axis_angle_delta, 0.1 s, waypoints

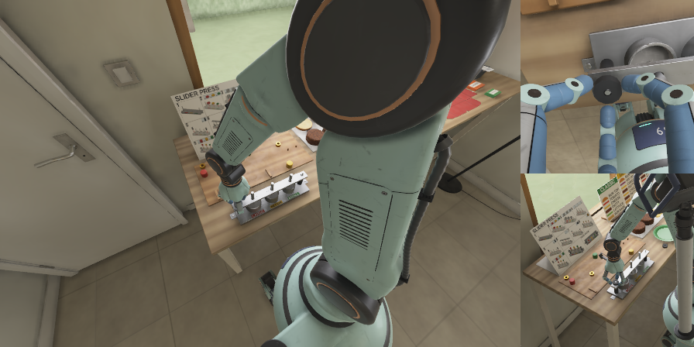R 314 106 100, 0 0 -100, -65 -76 0, 35, tips 0 -25 146, 22 13 147, -22 13 147. Base. Head -30 55. Camera 34 174 670, 50 -29 -82, -50 -87 0

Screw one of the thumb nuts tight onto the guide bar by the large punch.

position: 0.0 0.0 0.2; rotation: 0.00 0.00 1.00 24.1; gripper: 3.5; thumb: 0.0 0.1 0.0; index: -0.1 0.0 0.0; middle: 0.0 0.0 0.0
base: 0.0 0.0 0.0
head: 0.4 -0.1
